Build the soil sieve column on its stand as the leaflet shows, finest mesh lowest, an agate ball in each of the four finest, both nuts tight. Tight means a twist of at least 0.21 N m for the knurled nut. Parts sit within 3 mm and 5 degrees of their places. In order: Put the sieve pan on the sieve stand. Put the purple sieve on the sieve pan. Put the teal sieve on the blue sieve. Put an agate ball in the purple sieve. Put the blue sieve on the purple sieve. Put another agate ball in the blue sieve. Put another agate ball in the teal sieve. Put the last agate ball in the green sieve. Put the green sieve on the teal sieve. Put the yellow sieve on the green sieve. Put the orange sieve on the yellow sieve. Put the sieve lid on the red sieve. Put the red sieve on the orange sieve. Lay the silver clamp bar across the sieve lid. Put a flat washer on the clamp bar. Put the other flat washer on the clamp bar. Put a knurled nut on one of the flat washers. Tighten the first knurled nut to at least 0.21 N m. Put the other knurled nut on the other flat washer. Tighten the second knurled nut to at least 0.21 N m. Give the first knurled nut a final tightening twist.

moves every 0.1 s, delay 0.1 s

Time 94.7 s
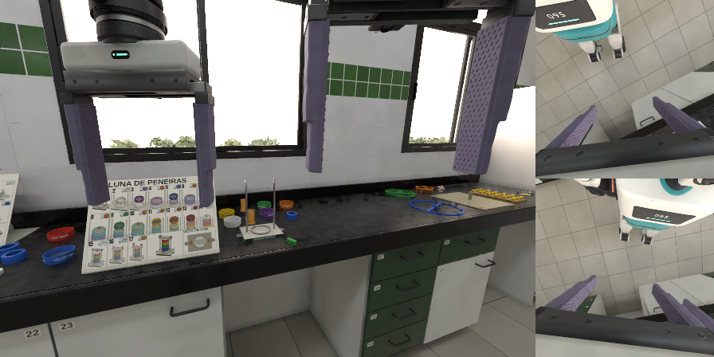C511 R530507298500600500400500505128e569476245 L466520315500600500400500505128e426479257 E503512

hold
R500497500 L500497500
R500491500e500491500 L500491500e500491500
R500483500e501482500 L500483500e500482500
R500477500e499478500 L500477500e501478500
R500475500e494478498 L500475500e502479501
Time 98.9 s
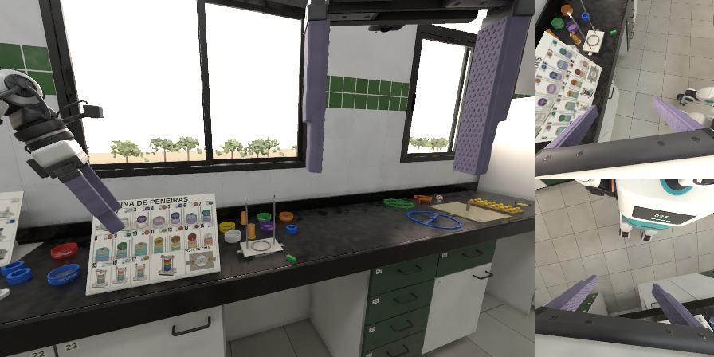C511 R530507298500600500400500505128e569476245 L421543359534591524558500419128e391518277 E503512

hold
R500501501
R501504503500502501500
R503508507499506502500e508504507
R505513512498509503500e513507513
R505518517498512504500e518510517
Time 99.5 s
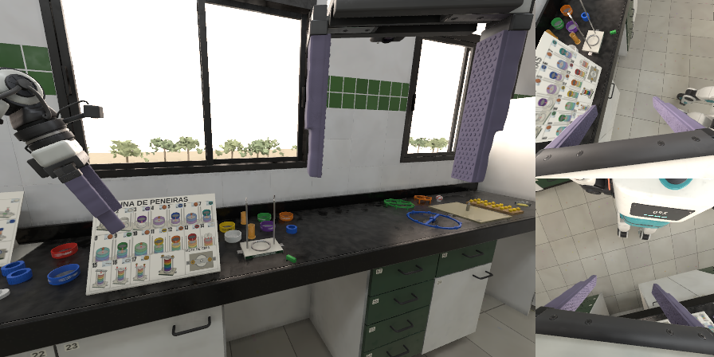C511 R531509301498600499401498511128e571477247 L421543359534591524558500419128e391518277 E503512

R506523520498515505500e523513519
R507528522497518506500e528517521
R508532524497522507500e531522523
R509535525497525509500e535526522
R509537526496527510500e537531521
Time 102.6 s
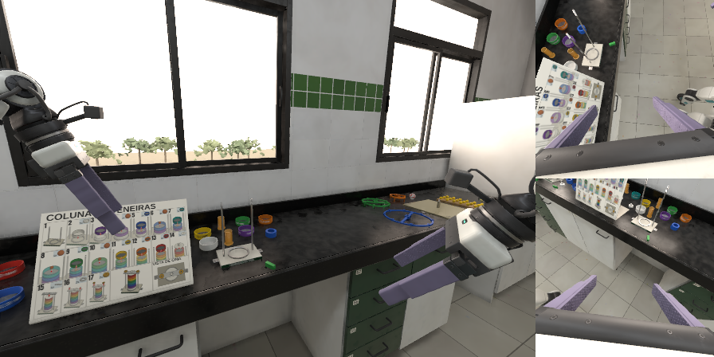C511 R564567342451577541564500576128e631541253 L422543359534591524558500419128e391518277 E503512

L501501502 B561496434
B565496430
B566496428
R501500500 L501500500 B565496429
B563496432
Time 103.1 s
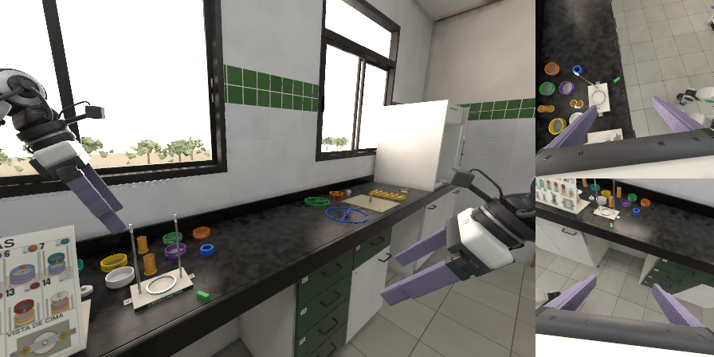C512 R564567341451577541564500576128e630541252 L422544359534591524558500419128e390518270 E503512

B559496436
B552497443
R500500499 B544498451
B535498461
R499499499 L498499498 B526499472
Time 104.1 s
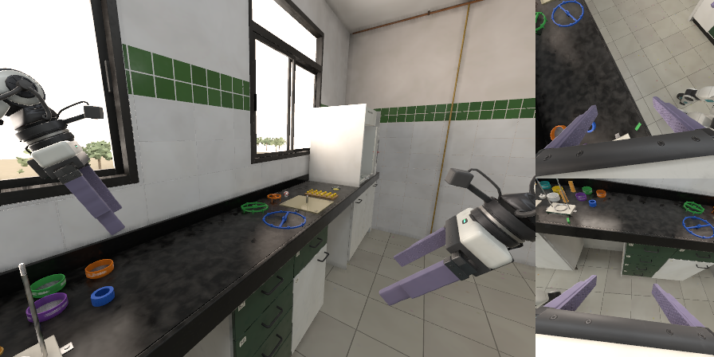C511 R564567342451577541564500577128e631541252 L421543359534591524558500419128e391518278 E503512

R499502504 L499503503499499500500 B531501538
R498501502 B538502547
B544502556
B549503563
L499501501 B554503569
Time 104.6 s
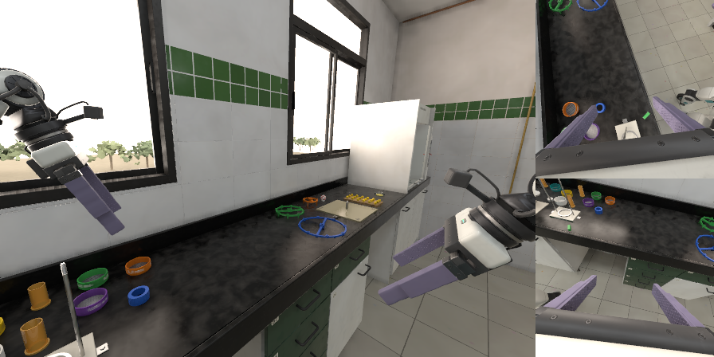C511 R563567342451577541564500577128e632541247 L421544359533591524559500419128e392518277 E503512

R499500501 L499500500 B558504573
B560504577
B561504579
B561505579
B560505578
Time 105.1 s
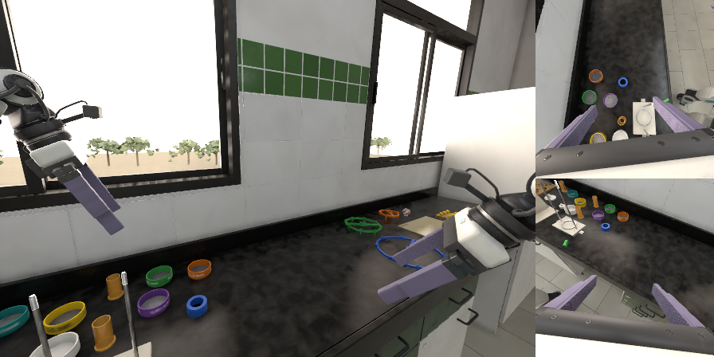C511 R563567342451577541564500577128e632541245 L421543358533591524559500419128e392518276 E503512

R499500500 B558504576
B556503572
L500500499 B552503566
B546503560
R500499499 B540502553
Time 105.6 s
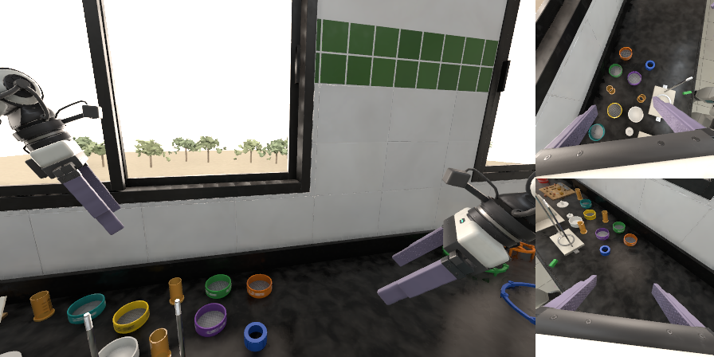C512 R563568342451577541564501577128e631541252 L421544358534591524559500419128e390518276 E503512

L500499499 B534502544
B527501534
R501500499 B519500524
R501499498 L501499499 B511500514
R502499498 L502499499 B503500507
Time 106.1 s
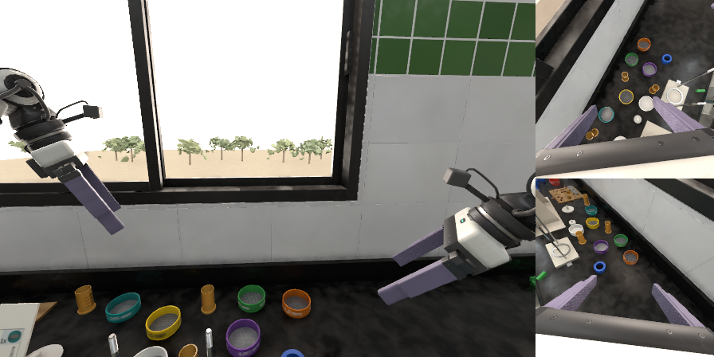C512 R563568342451577541564500577128e631541251 L421544359534591524559500419128e391518276 E503512

B500500510
B499500521
L498500500 B500500534
R498500501 B500500546
R498500500 L498500499 B501500557
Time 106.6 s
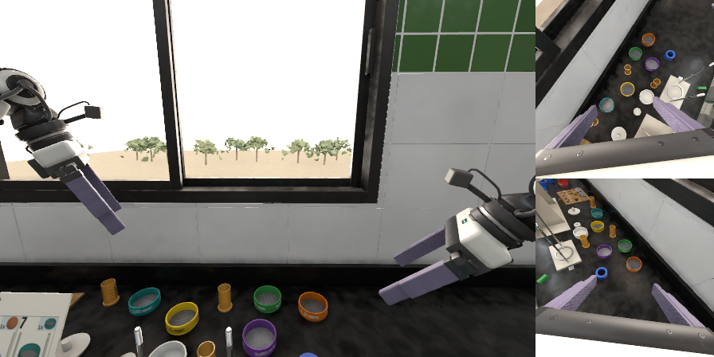C511 R563567342451577541564500577128e631541252 L421544359533591524559500419128e391518277 E503512

B501500565
R499500500 B500500570
B500500574
B500500576
L499500499 B500500575
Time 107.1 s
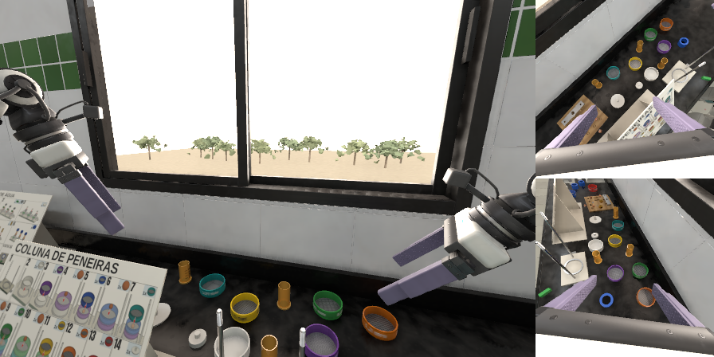C511 R563567342451577541564500577128e632541249 L421544359534591524559500419128e393518280 E503512

B500500571
L500500500 B500500566
B500500558
B500500549
L501500500 B500500538
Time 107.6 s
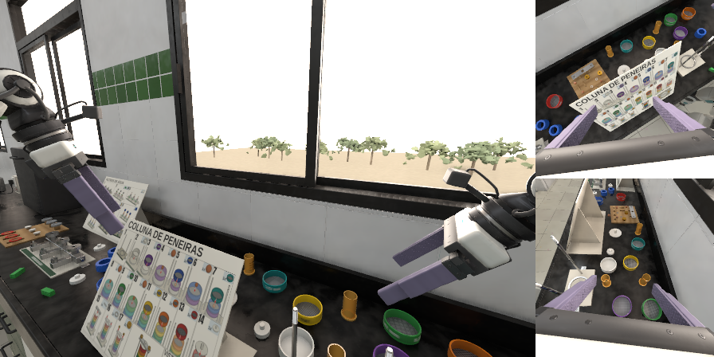C511 R563567342451577541564500577128e632541250 L421544359534591524559500419128e392518279 E503512

L502500500 B500500526
R501500500 B500500513
R502500499 L502500501
hold
hold
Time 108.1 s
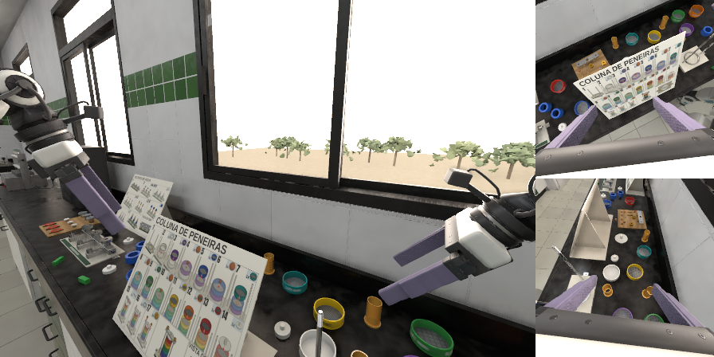C511 R563567342451577541564500576128e631541253 L422544359534591524559500419128e391518277 E503512

hold
hold
E494510
E479534
E458567
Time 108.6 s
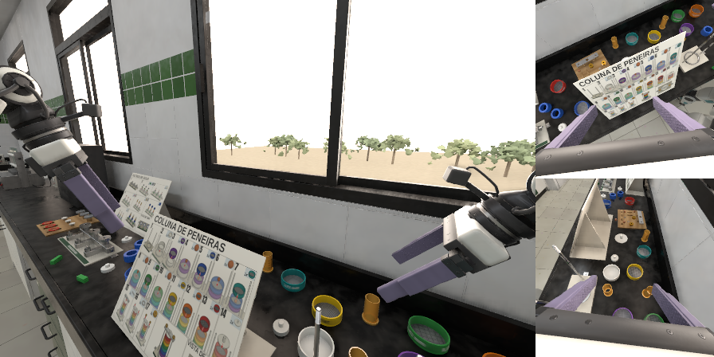C513 R562567342450577540563500577128e631541254 L420543358533591525560500420128e390518276 E502513

E438598
E427617
E426619
E436602
E456571
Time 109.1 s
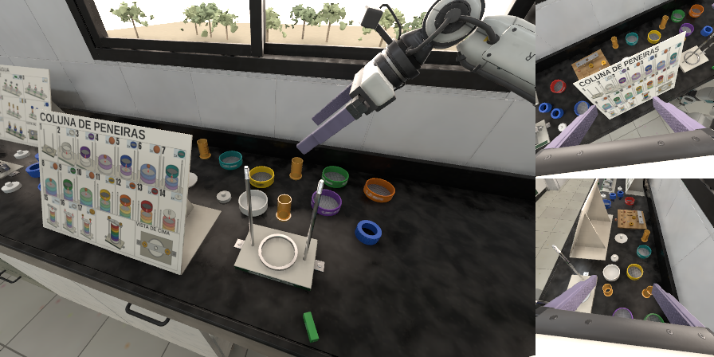C547 R517554360439577520531500595128e613528303 L378531324522591535585500447128e381505236 E481547

hold
hold
hold
hold
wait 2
R499501500
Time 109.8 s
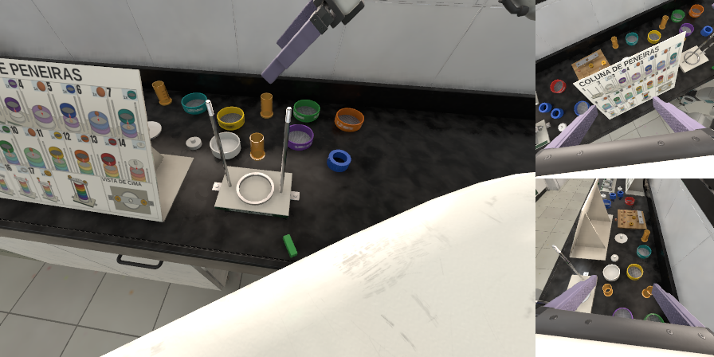C554 R506552363438577515523500597128e606526314 L371528315519591537589500454128e381503228 E476554

R493509498500498499500
R486519496500497498467
R478530495499495497500
R473537494499494496500
R471540493499493495500
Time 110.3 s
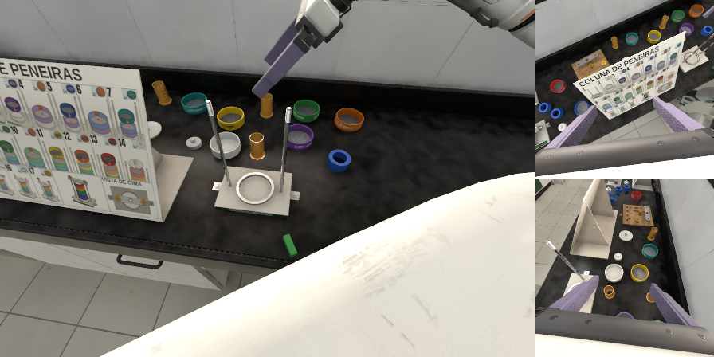C554 R499562361440579510517500598107e603527316 L371528315519591537589500454128e381503228 E476554

R471540492500493496500
R471540493500493496500
R471540493500494496500
R470539493500494496500e471508512
R472538493500493496500
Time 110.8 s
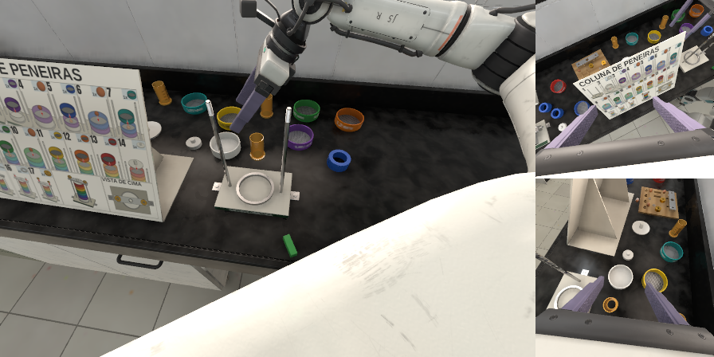C554 R482584357446584502505500600095e589533324 L371528315519591537589500454128e381503228 E476554

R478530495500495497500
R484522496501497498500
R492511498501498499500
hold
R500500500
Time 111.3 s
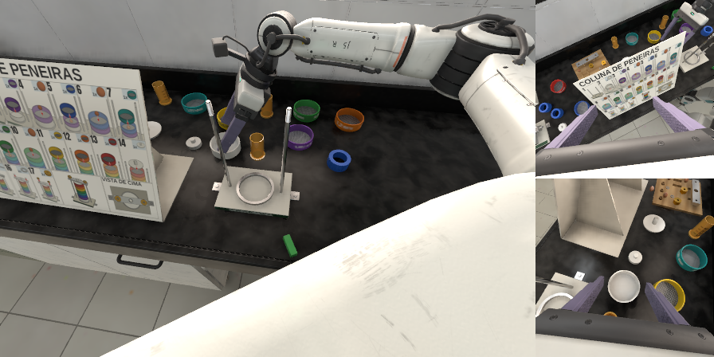C554 R473596355450587498497500600095e577537328 L371528315519591537589500454128e381503228 E476554

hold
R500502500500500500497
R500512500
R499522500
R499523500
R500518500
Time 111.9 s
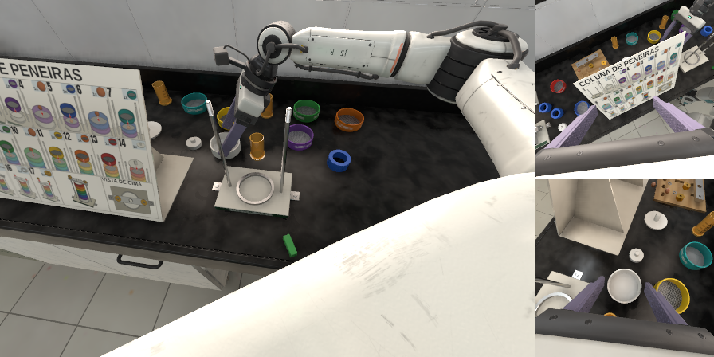C554 R473601355450587498497500600092e576539328 L371528315519591537589500454128e381503228 E476554

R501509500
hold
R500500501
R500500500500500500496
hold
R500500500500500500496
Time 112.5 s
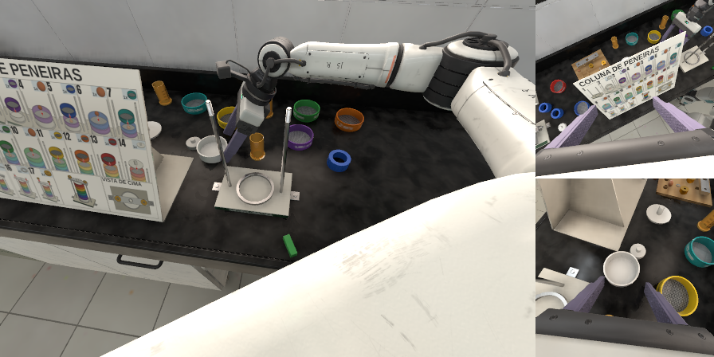C554 R473606355450587498497500600092e576541328 L371528315519591537589500454128e381503228 E476554

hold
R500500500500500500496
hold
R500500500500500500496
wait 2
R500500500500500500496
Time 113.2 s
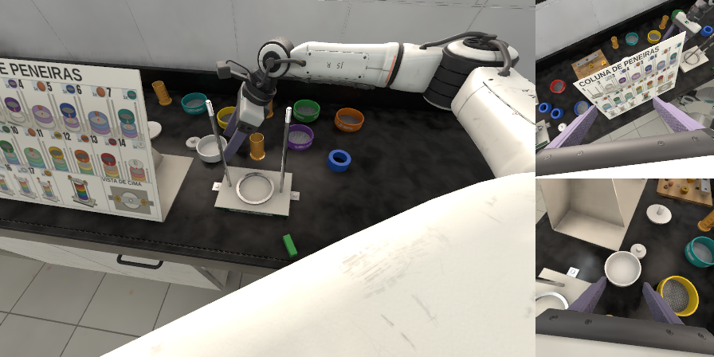C554 R473606355450587498497500600084e576541328 L371528315519591537589500454128e381503228 E476554

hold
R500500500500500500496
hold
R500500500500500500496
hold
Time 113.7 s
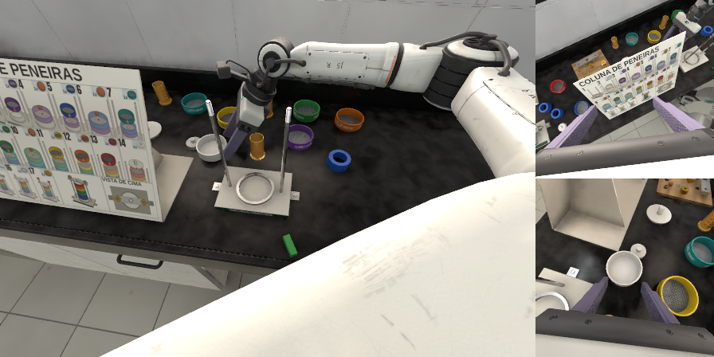C554 R473606355450587498497500600076e576541328 L371528315519591537589500454128e381503228 E476554

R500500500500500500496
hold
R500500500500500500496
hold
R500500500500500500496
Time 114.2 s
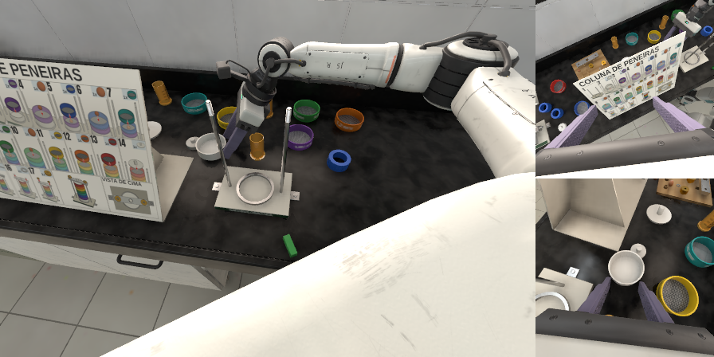C554 R473606355450587498497500600064e576541328 L371528315519591537589500454128e381503228 E476554

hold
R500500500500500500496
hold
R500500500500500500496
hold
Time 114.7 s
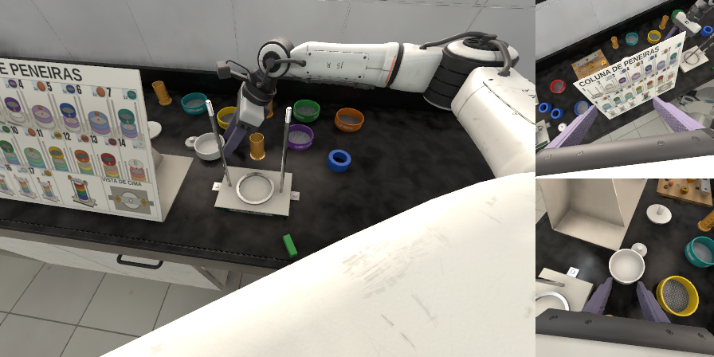C554 R473606355450587498497500600056e576541328 L371528315519591537589500454128e381503228 E476554

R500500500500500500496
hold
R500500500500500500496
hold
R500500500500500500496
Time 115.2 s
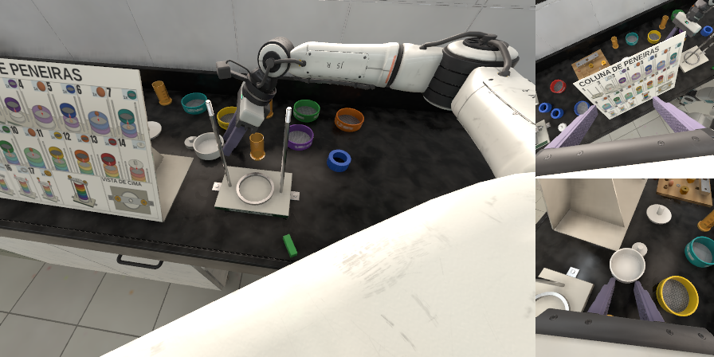C554 R473606355450587498497500600044e576541328 L371528315519591537589500454128e381503228 E476554

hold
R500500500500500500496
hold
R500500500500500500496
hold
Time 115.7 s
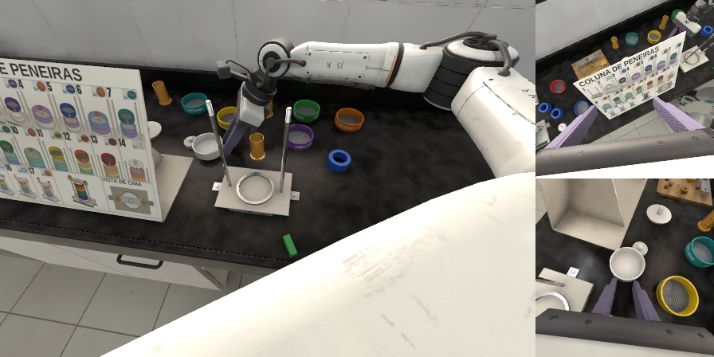C554 R473606355450587498497500600036e576541328 L371528315519591537589500454128e381503228 E476554

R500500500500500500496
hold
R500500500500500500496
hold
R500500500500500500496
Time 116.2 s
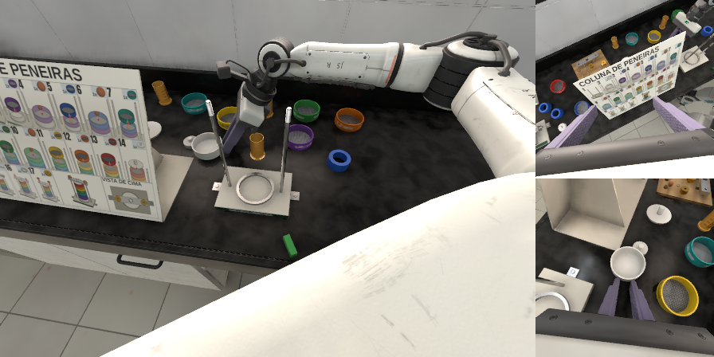C554 R473606355450587498497500600024e576541328 L371528315519591537589500454128e381503228 E476554

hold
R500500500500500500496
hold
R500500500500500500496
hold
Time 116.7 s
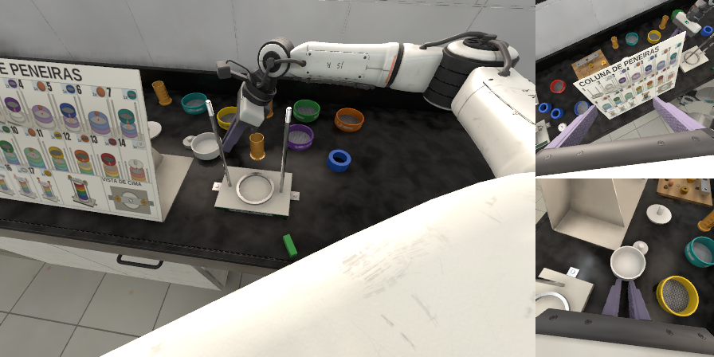C554 R473606355450587498497500600016e576541328 L371528315519591537589500454128e381503228 E476554

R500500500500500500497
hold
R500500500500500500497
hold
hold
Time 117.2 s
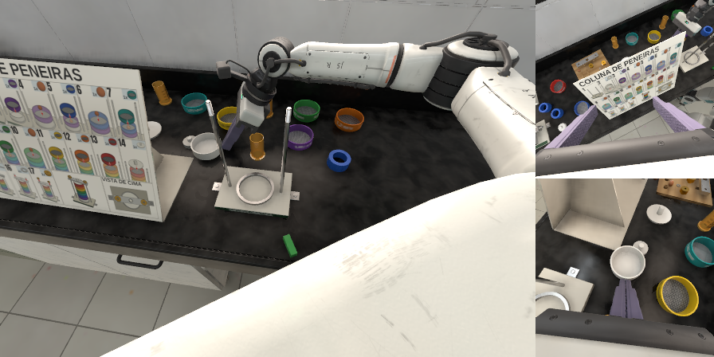C554 R473606355450587498497500600000e576541328 L371528315519591537589500454128e381503228 E476554

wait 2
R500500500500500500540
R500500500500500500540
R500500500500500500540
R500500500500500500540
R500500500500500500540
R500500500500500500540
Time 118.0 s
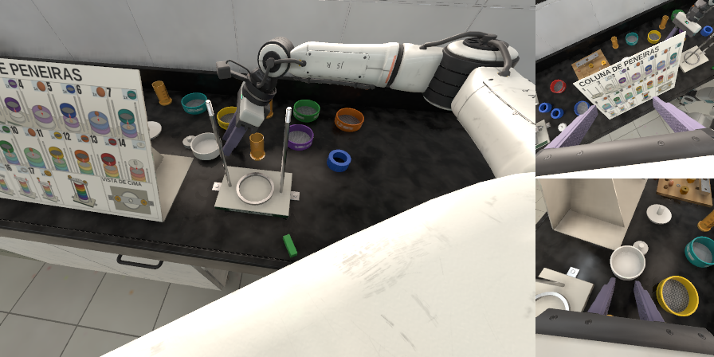C554 R473606355450587498497500600053e576541328 L371528315519591537589500454128e381503228 E476554

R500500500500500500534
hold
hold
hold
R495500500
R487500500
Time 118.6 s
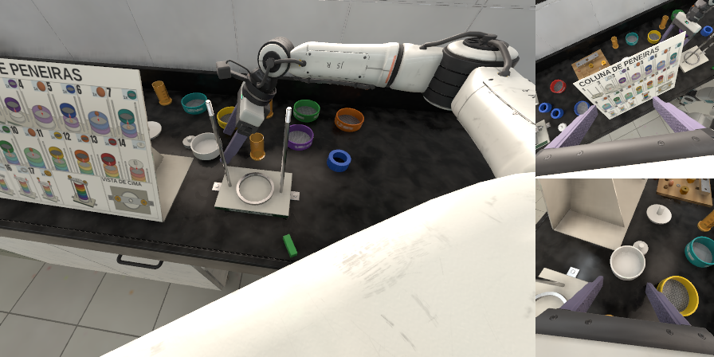C554 R473606355450587498497500600098e576541328 L371528315519591537589500454128e381503228 E476554

R480500499
R477500499
R478500499
R480500499
R486500499
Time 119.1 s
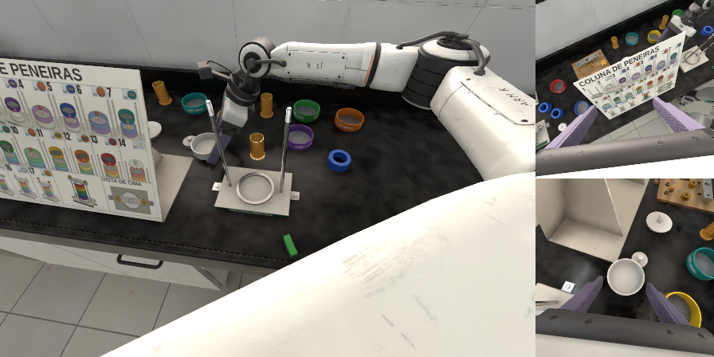C554 R463606355450587498497500600098e567542329 L371528315519591537589500454128e381503228 E476554

R493500500
hold
hold
R500500500500500500496
hold
R500500500500500500496
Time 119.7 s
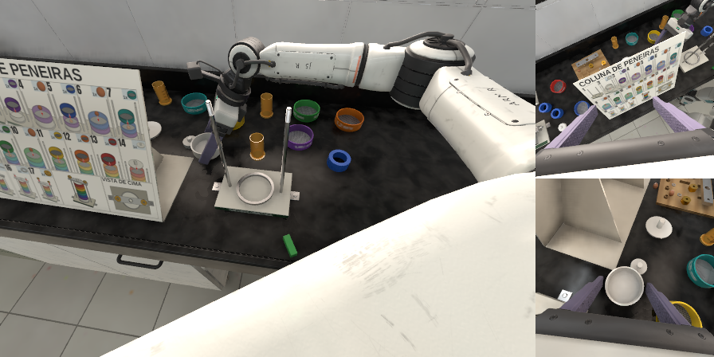C554 R460606355450587498497500600098e563542330 L371528315519591537589500454128e381503228 E476554

hold
R500500500500500500496
hold
R500500500500500500496
hold
R500500500500500500496
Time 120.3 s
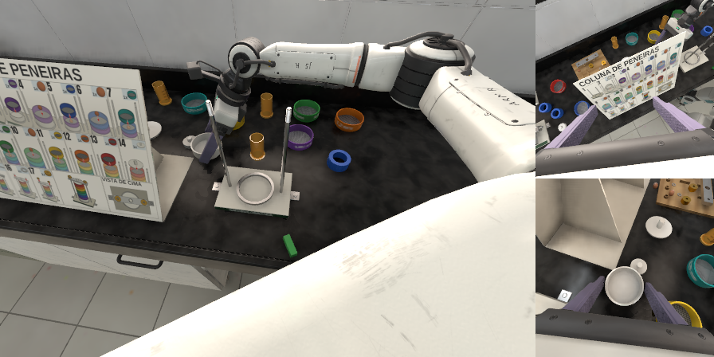C554 R460606355450587498497500600090e563542330 L371528315519591537589500454128e381503228 E476554

hold
R500500500500500500496
hold
R500500500500500500496
hold
R500500500500500500496
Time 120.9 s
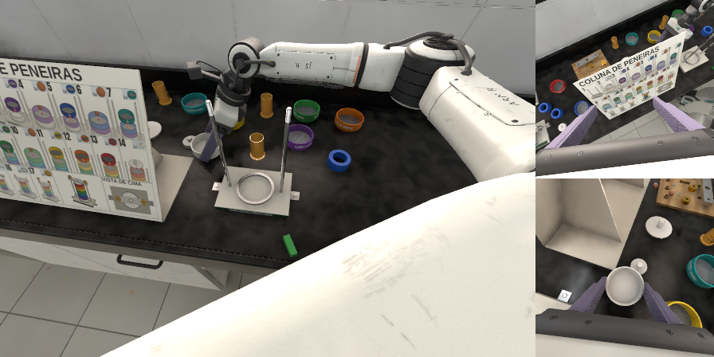C554 R460606355450587498497500600081e563542330 L371528315519591537589500454128e381503228 E476554

R500500500500500500505
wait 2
R501487500
R501474500500501500500
R503466499500503500500
R506463499500506500500e508477501
R510457499500512500500
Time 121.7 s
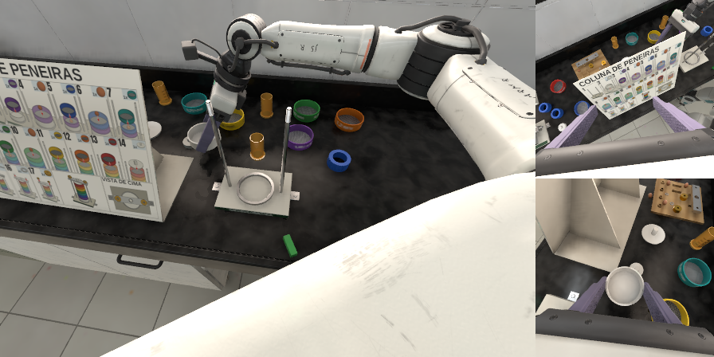C554 R461595355450587500500500600081e565538330 L371528315519591537589500454128e381503228 E476554

R514454498500516500500
R516453498500518500500
R516455498499518500500
R515457497499518499500
R515458495499518499500
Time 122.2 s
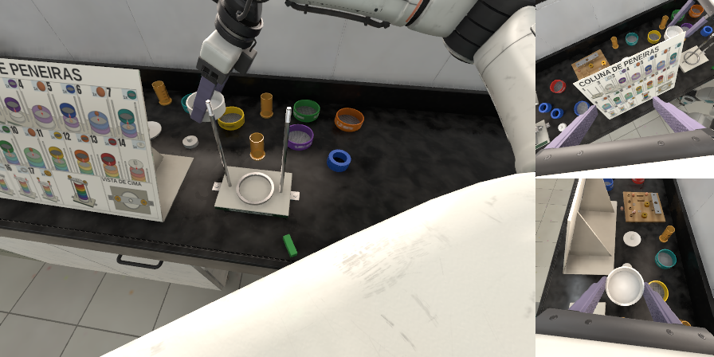C554 R468570354452586516531500595081e573523328 L371528315519591537589500454128e381503228 E476554

R516459491500518500500 L500500500
R516461488500518500500
R516462485500518500500
R515464481500518499500e500471490
R515466476500518499500
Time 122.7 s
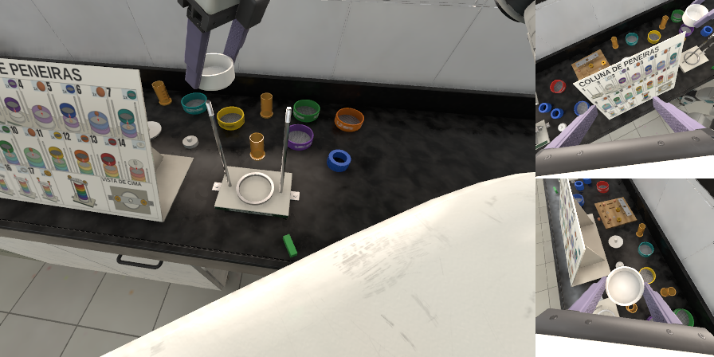C554 R478546346461586532564500577081e577507323 L371528315519591536589500454128e381503228 E476554

R515468472499518500500
R514472470499519500500
R513477471499519499500
R512482473500518499500
R511487475500518500500
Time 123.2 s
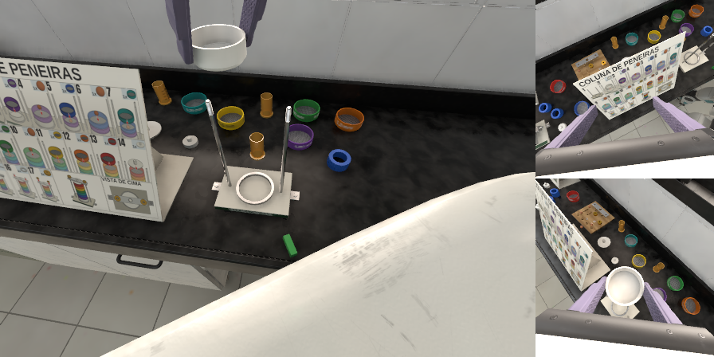C554 R485533332474587543585500553081e574495319 L371528315519591537589500454128e381503228 E476554

R510492477500518500500
R509495480499518500500
R508499482499518500500e487481488
R508504483500518499500e488478485
R507515483500518499500e488480484
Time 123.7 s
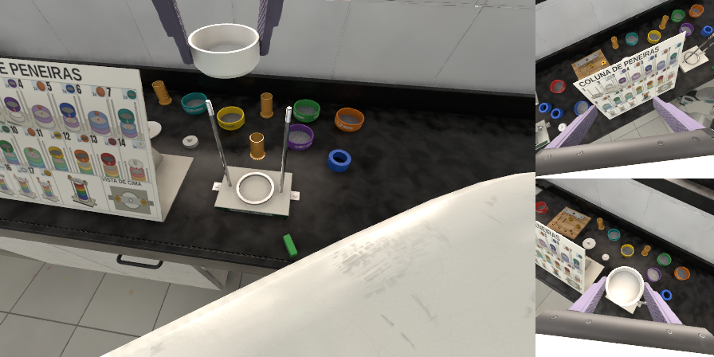C554 R490530321489587549598500521081e568485313 L371528315519591537589500454128e381503228 E476554

R507527484499518500500e486489490
R505539487499515500500
R504547490500512500500
R503551493500508500500
R503552495499506500500
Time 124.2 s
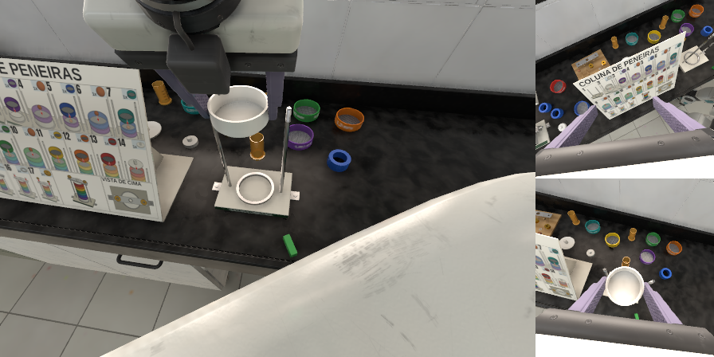C554 R493549314504586550600499493081e559480309 L371528315519591537589500454128e381503228 E476554

R502552496499504501500
R501552497500503501500
R501552497500502500500
R500552498
R500547499
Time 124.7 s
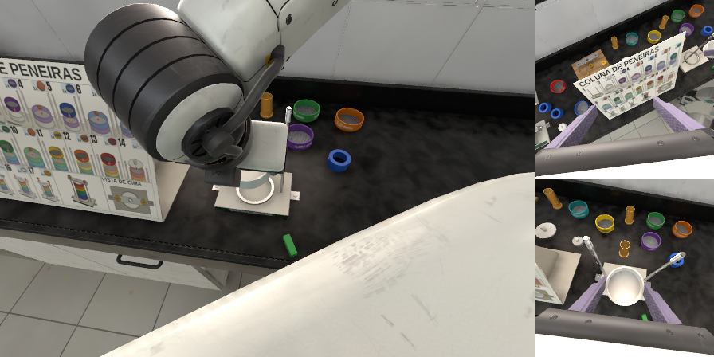C554 R494578312507586550599500486081e548489316 L371528315519591537589500454128e381503228 E476554

R500539499
R500526499
R500515499500501500500
R500506500
R500502500
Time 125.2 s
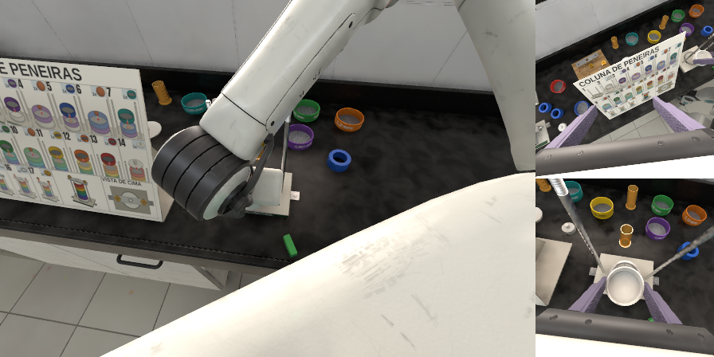C554 R494594312508586550599500485081e540498319 L371528315519591537589500454128e381503228 E476554

hold
hold
R502504515
R504509529
R504514525
R502516512
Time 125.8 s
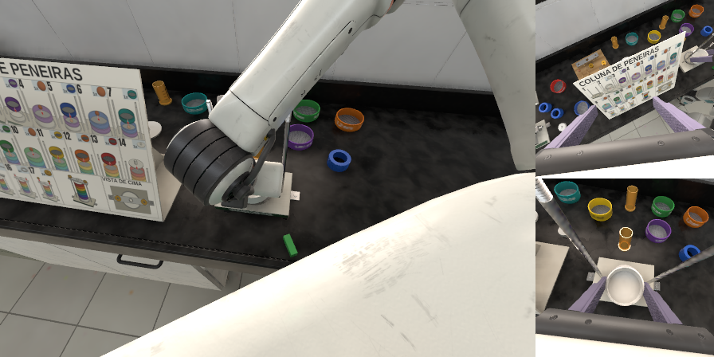C554 R494596318508587549599499485081e543500321 L371528315519591537589500454128e381503228 E476554

R500515504
R500512500
R500507500
hold
hold
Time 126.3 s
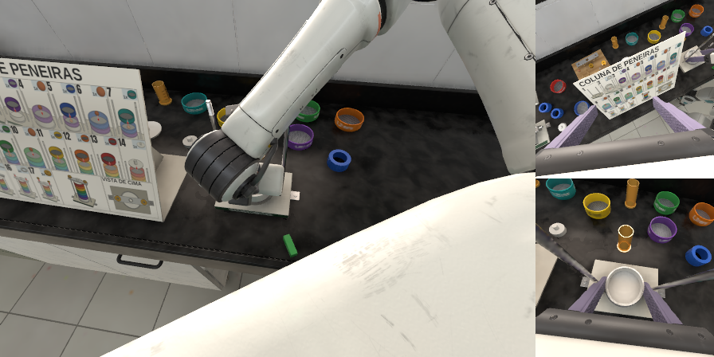C554 R495602321508586550599500485081e543504323 L371528315519591537589500454128e381503228 E476554

hold
R500502500499500500510
R500502500499500500508
hold
hold
hold
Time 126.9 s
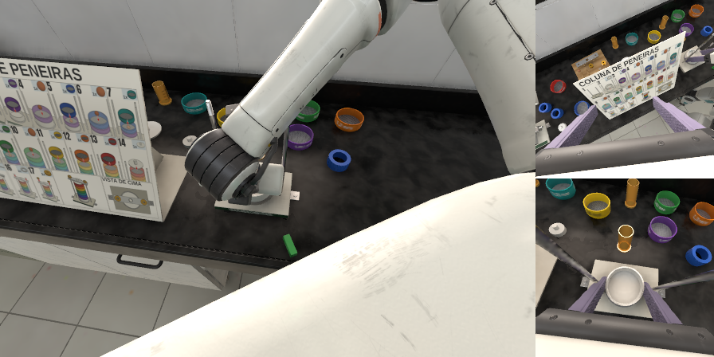C554 R495603321508587549599500485090e543505323 L371528315519591537589500454128e381503228 E476554

R500500500
R499495495
R498487487
R498482481
R499481481
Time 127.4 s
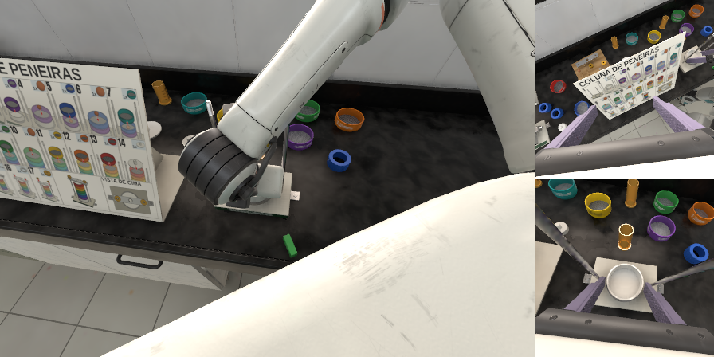C554 R494599317507587549599500485089e542503322 L371528315519591537589500454128e381503228 E476554

R503478485498499500516
R511471492495499501500
R518466499492499501500
R523463505490499501500
R526464512490498501500e566494495
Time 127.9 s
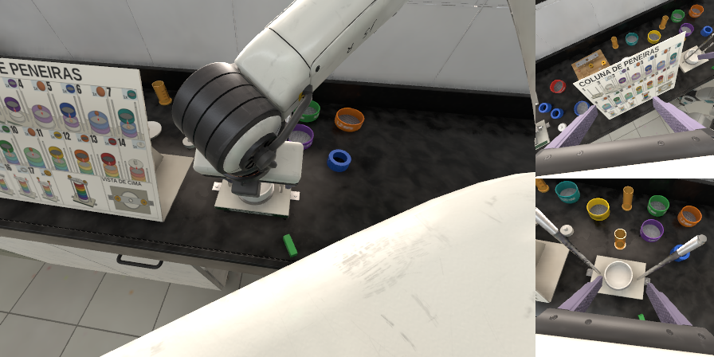C554 R500584313505591542599500487105e553496321 L371528315519591537589500454128e381503228 E476554

R528467520490497501500
R527473528491496500500
R526480535493495500500
R523490541496495500500
R521500544499494499500
